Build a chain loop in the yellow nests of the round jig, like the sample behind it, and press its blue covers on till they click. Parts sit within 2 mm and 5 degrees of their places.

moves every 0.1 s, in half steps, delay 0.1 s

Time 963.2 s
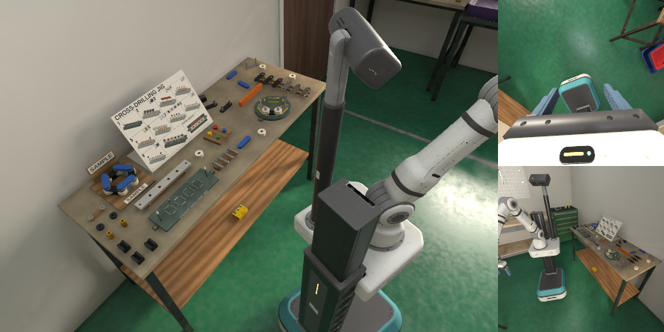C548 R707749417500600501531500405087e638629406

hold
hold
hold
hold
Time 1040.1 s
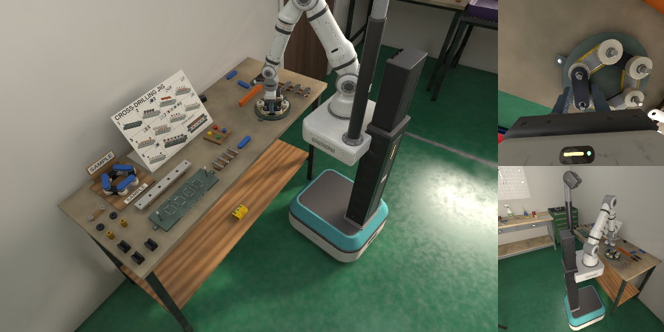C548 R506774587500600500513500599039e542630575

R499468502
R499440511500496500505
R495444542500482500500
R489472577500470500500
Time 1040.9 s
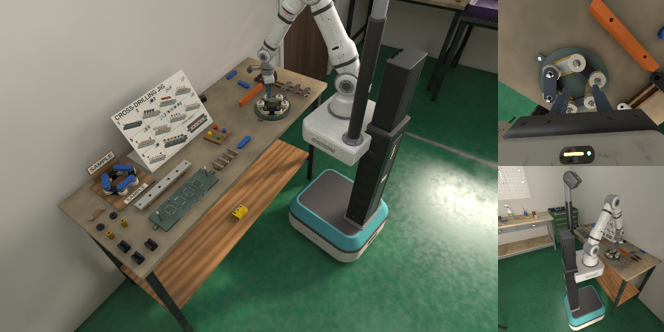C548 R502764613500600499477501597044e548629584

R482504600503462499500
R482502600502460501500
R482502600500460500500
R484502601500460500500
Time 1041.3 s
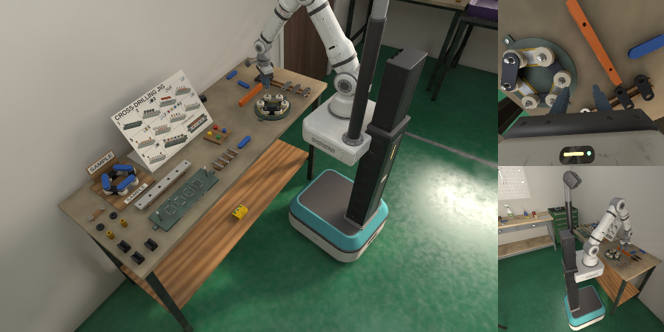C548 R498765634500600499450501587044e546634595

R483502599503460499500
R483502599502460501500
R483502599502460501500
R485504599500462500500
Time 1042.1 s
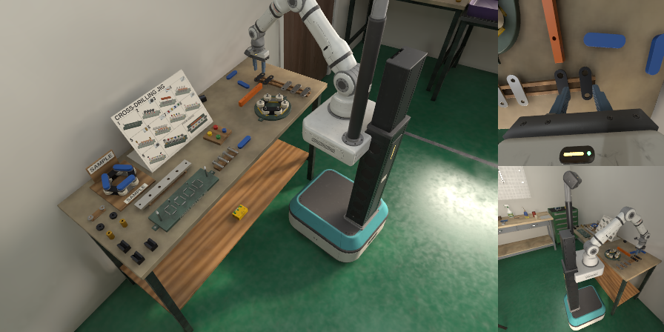C548 R492769669500600500418500557044e541651616

R497516512
R498510504
R500506500
hold
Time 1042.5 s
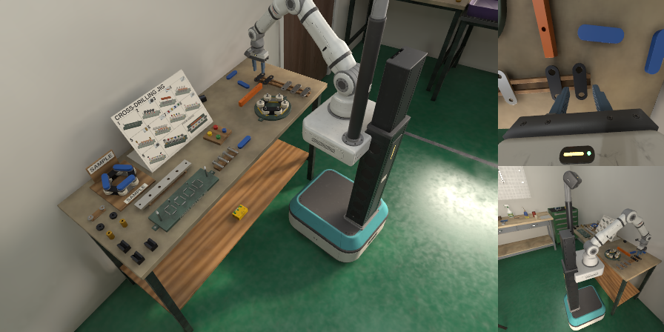C548 R492772670500600500418500557044e540653617

hold
hold
R501516498
R501534498
R501540498
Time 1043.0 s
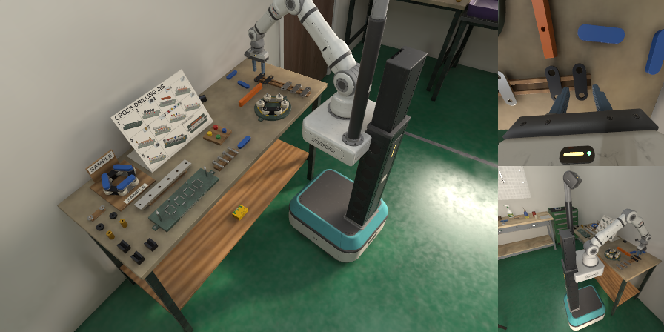C548 R492774670500600500418500557044e539655618

R500530500500502500500
R501522498
R500516500
hold
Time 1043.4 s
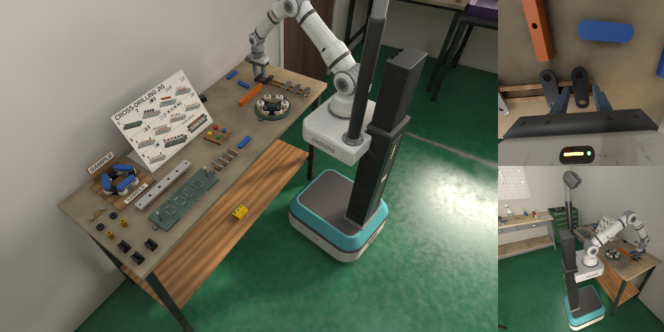C548 R492780670500600500418500558044e537658620

R502502501
R502500501500500500476
hold
R500500500
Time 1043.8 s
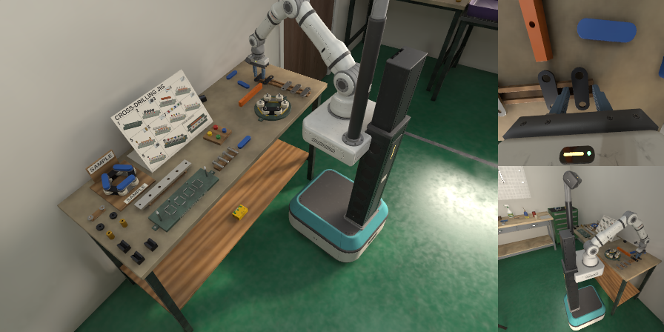C548 R492781670500600500418500558043e537658620

hold
hold
hold
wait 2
R500470500
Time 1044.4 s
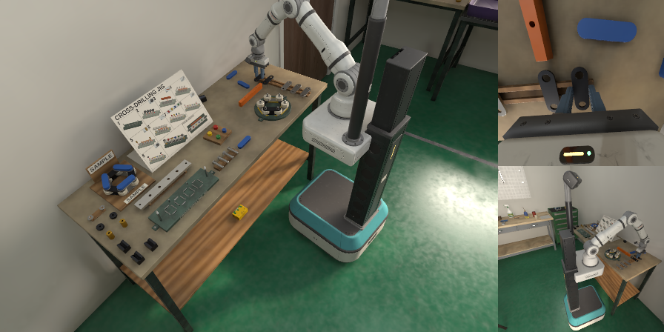C548 R492781670500600500418500558029e537658620

R501438498500498500500
R507412486500494500500
R516412468500486500500
R525436445500476500500
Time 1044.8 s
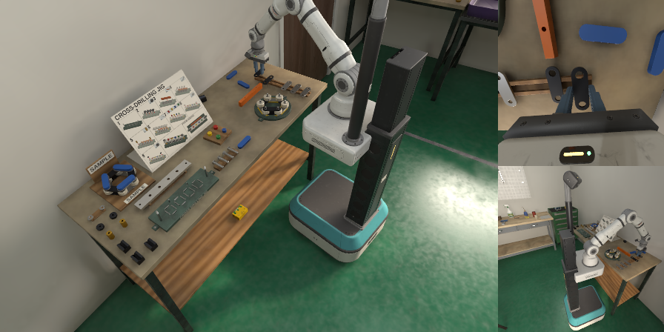C548 R493768668500600500417500555029e542648614

R532468426500468500500
R536494417500462500500
R537500416500462500500
R539502417498462499500
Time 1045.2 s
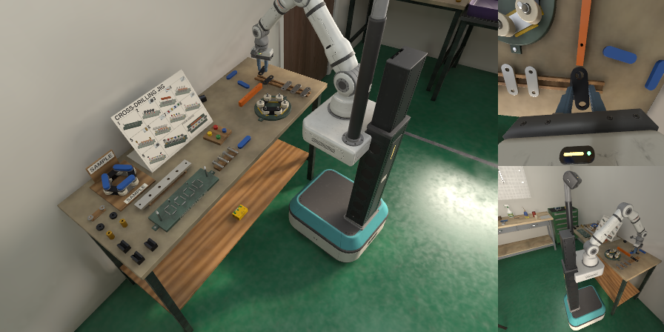C548 R499762653499600500406499534029e547638604

R539502417498462499500
R537504416498462499500
R537502416500464500500
R537502416500464500500
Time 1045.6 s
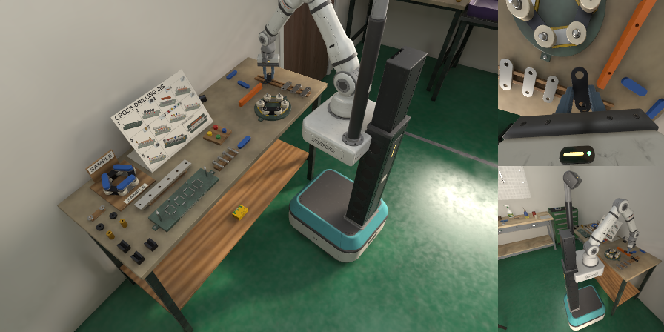C548 R507763636500600500400500508029e551631595

R538502418500462500500
R536502417498462499500
R536502417498464499500
R535502424500466500500
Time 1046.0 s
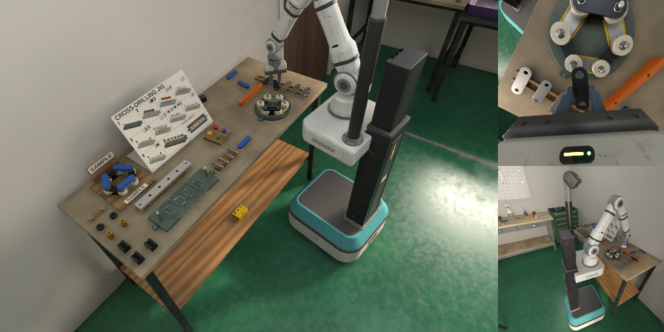C548 R515763619500600500402500481029e556626586

R530502434500470500500
R521502452500478500500
R512502470498486499500
R507504486
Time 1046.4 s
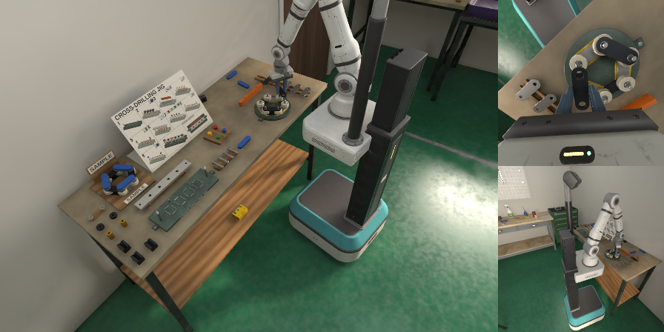C548 R520764607499600500407500463029e558624581

R503506495
R501506498500500500500
hold
hold
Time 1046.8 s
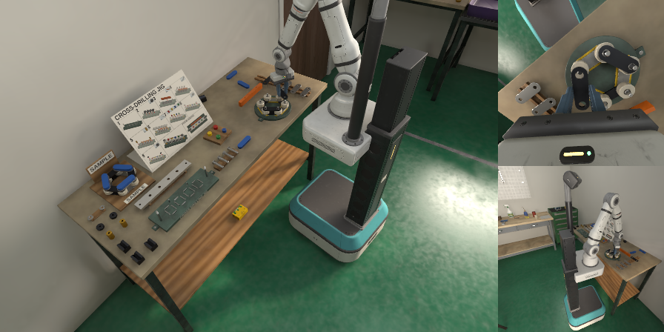C548 R521765605500600500408500461029e557624581

hold
hold
R499518502
R497534501
R497538501
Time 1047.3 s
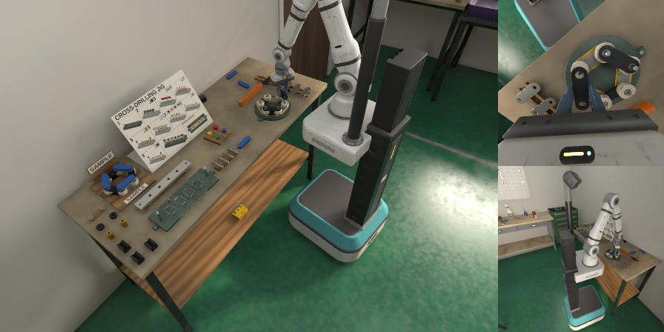C548 R521769606500600500408500461029e554626584

R500528500
R502520501
R500514500
hold
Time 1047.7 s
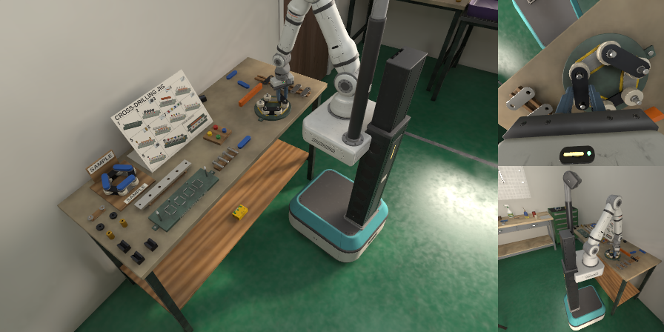C548 R521774606500600500408500461029e550629586

hold
hold
R500502500500498500510
hold
R500502500500500500500
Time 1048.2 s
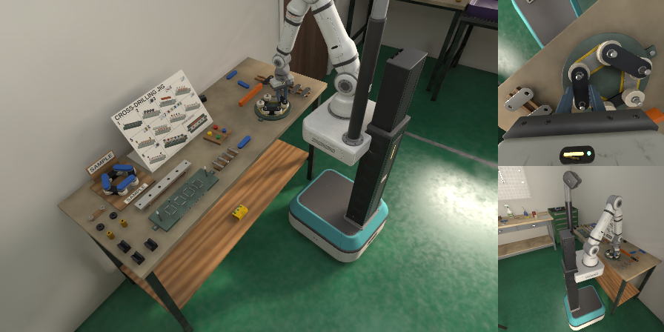C548 R520774606500600500408500461030e550629586

hold
hold
hold
R501466503
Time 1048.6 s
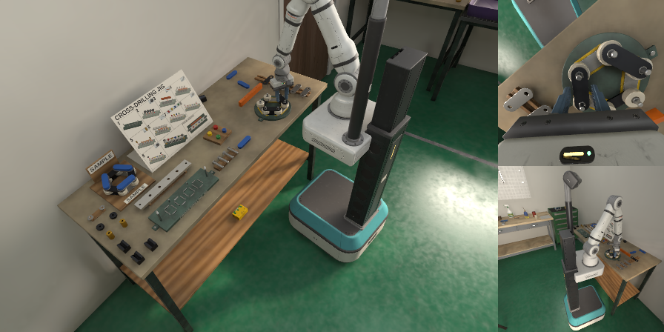C548 R520774606500600500408500461039e550629587

R499436511500504500505
R493442532500518500500
R483472556500534500500
R475496574500540500500
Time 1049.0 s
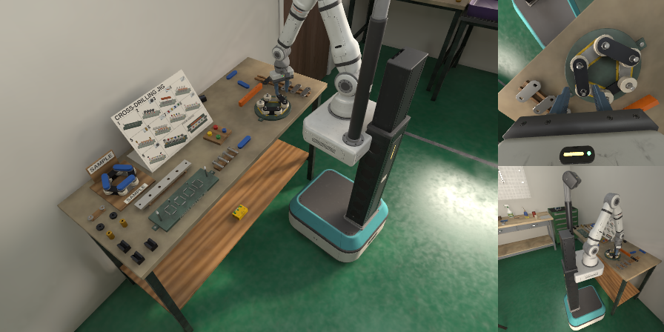C548 R519764612500600500404500472044e557625584

R476502575500540500500
R480502573500540500500
R479502574500542500500
R478502576500542500500
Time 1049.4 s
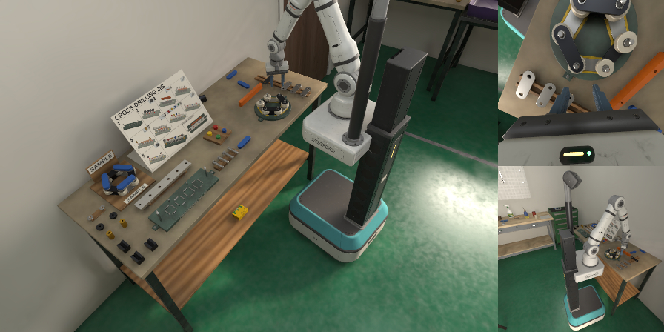C548 R514765627500600499400500502044e554629593

R479502574501540498500
R479502574503540499500
R477504574502540501500
R480504573502542501500
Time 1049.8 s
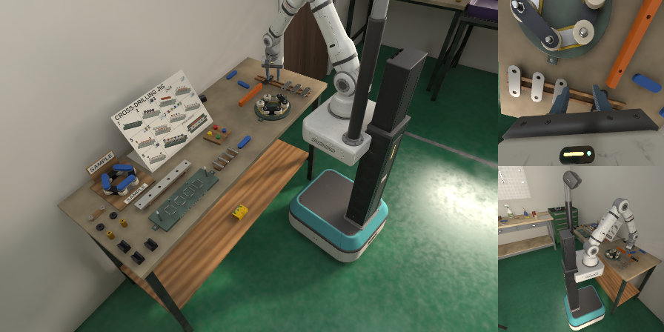C548 R510765643500600500405500530044e551634601

R480504573500540500500
R478510572500536500500
R480518568500530500500
R484524550502518501500
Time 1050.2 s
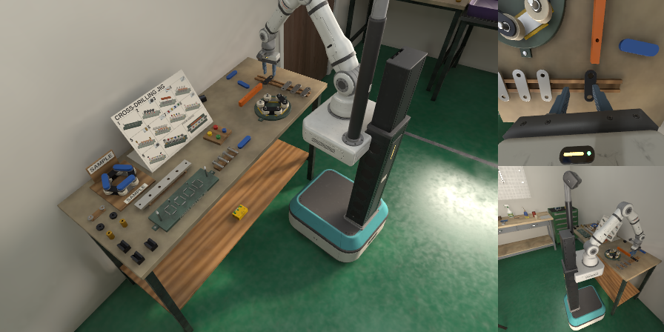C548 R505767657500600499416500554044e548641609

R492524530502508501500
R497518512
R500512504
R500506500
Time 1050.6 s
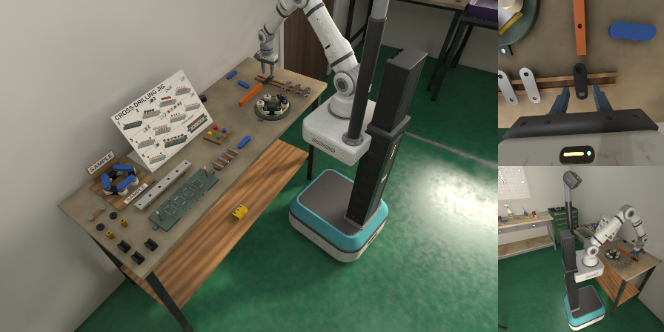C548 R504772662500600500418500557044e546645613

hold
hold
hold
R500516500
R501534498
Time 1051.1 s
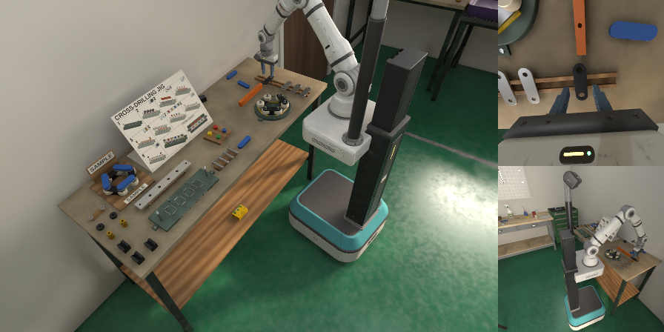C548 R504774661500600500418500557044e545646613

R501538498500502500500
R501530498
R500522500
R502518501
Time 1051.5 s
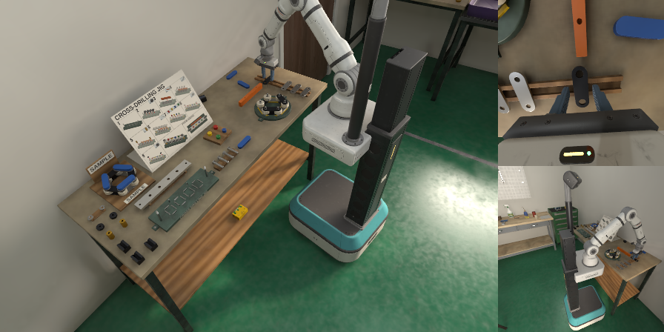C548 R504780661500600500418500558044e543649616

hold
hold
R500500500
R500500500500500500476
hold
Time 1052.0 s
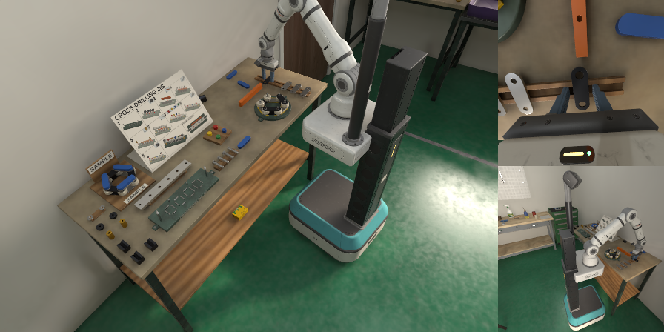C548 R504781661500600500418500558044e543650616

hold
hold
hold
hold
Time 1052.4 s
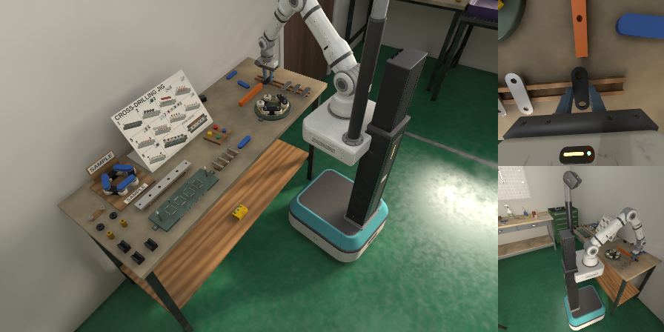C548 R504781661500600500418500558029e543650616

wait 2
R500468500
R500436496
R499412479
R495414455
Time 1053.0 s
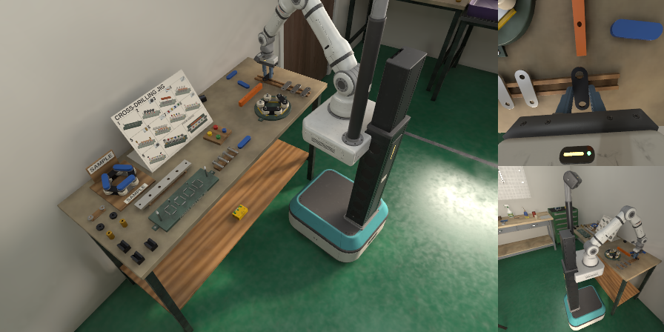C548 R504768659499600500418499558029e546644611

R489440428500502500500
R486472402
R483496389498502499500
R484502387498502499500
